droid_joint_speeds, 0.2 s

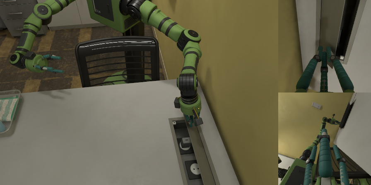R joints 87 1 -129 35 -137 -85 -78, 538 119 974, -32 94 14, 72 34 -61, 60. L joints -18 75 29 74 58 -90 -128, 317 709 810, -1 29 -96, 97 -23 -7, 14. Torso joints 620. Camera 812 835 1578, -48 -42 -77, -63 77 -3

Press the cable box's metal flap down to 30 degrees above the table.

[0.00, -0.01, 0.00, -0.01, 0.00, 0.00, 0.00, 0.41, 0.09, 0.03, -0.22, 0.01, 0.05, 0.09, 0.10, 0.86, 0.000]
